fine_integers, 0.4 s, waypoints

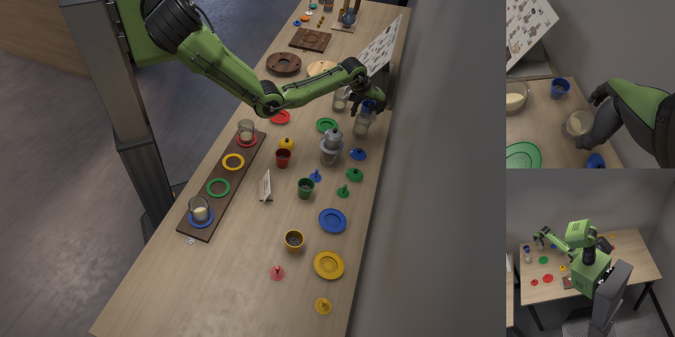R 680 -211 112, 0 0 -100, 99 -14 0, 75, tips 15 1 124, 24 92 125, 7 92 125, -10 40 66. Base. Camera -24 -922 900, 23 60 -77, 93 -36 0
67992,-21062,11183,-23721,-20576,40,7528,1532,134,12438,2400,9164,12530,669,9160,12546,-983,4002,6570,0,0,0

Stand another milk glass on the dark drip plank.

68366,-20980,8460,-23714,-20628,-6,7575,1537,142,12440,2397,9181,12529,673,9158,12548,-985,4004,6560,-5,0,1
